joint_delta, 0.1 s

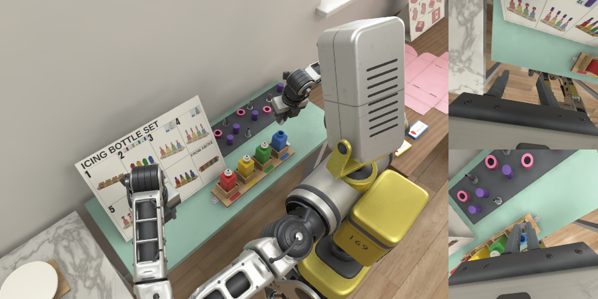R joints 98 51 -87 132 -93 97 -77, 357 -180 152, 21 -9 -97, -39 -92 0, 13. L joints 113 87 -93 122 101 -106 34, 320 370 193, 1 0 -100, -5 -100 0, 57. Torso joints 411. Base. Camera -37 497 947, 43 -43 -79, -70 -71 0

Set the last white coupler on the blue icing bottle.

R503458501527515504570487 L501499501500501500501500 B500500500
